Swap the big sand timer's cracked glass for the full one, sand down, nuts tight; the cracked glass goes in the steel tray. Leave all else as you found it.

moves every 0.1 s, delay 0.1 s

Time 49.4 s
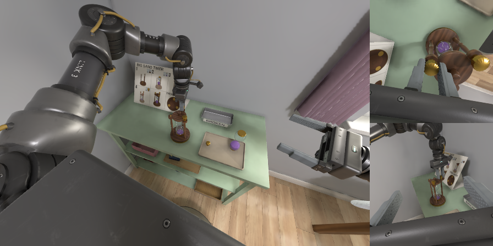C549 R568566303424507565564492576110e638604216 L495614378500600500493500400024e443523354

L500500500500441500500e498507502
L500500500500441500500e498500500
L500500500500441500500
L500500500500441500500e499500500
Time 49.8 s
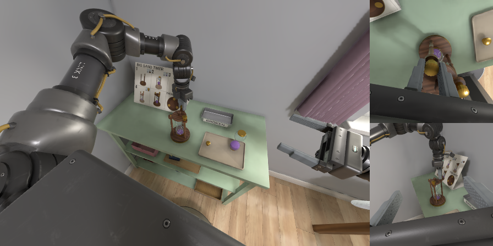C549 R568566303424507565564492576110e638604216 L495614378500600500569500428024e442525355

L500500500500441500500e499500500
L500500500500441500500e499500500
L500500500500441500500e500497499
L500500500500441500500
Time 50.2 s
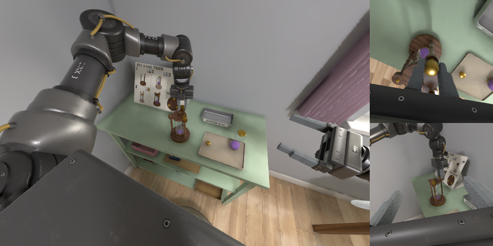C549 R568566303424507565564492576110e638604216 L495614378500600500600500503024e442526355

L500500500500441500500e500499500
L500500500500441500500
L500500500500440500500e500497499
L500500500500440500500
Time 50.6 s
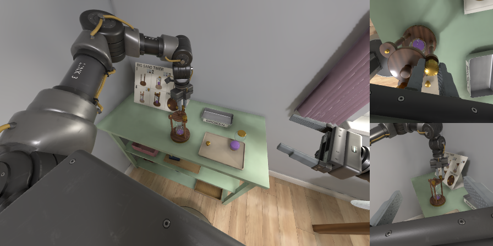C549 R568566303424507565564492576110e638604216 L495614378500600500565500576024e442526355

L500500500500441500500e499501500
L500500500500441500500e502499500
L500500500500441500500
L500500500500441500500e501499500
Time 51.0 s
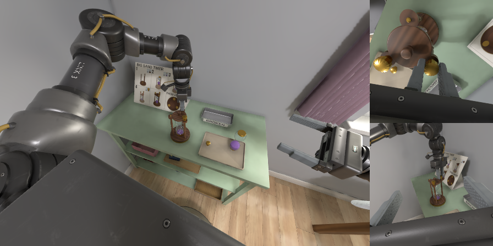C549 R568566303424507565564492576110e638604216 L495614378500600500487500599024e442525355

L500500500500441500500e501497499
L500500500500440500500
L500500500500440500500
L500500500500445500500e500500500
